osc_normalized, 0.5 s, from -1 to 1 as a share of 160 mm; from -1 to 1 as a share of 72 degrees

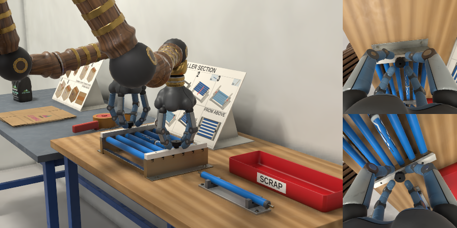R 593 1 98, 0 0 -100, 27 -96 0, 48, tips 0 -33 179, 34 0 179, 0 34 179, -34 0 179. L 591 315 100, 0 0 -100, 78 63 0, 47, tips 0 33 179, 34 0 179, 0 -33 178, -33 0 178. Base. Camera -309 -1430 582, 51 83 -23, 85 -53 -2

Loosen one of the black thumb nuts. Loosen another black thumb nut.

[0.002, 0.001, 0.002, -0.001, 0.001, 0.011, 0.73, 0.000, 0.058, -0.006, -0.053, 0.000, -0.003, 0.000, -0.057, -0.004, 0.054, 0.000, -0.005, 0.000, 0.000, 0.001, -0.001, 0.001, 0.011, 0.82, 0.000, -0.094, -0.021, -0.126, 0.000, -0.035, 0.000, 0.117, -0.031, 0.115, 0.000, -0.030, 0.000, 0.000, 0.000]
